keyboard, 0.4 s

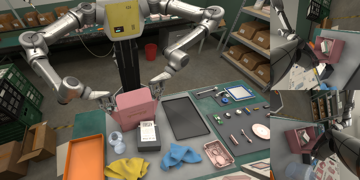R -169 552 383, 36 81 -46, 78 1 63, 0, tips 17 39 134, 18 54 134, 7 48 68, -11 46 60. L 71 551 453, -5 81 -58, 99 -1 -11, 0, tips 17 -40 134, 19 -56 134, 7 -48 68, -11 -47 60. Base. Camera 733, -6 72 69, 100 9 0

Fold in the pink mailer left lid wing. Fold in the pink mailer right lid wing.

R> d15 f2 w16 k1 e12 l1 L> a22 f1 w6 k2 q11 thumb -1 1 0
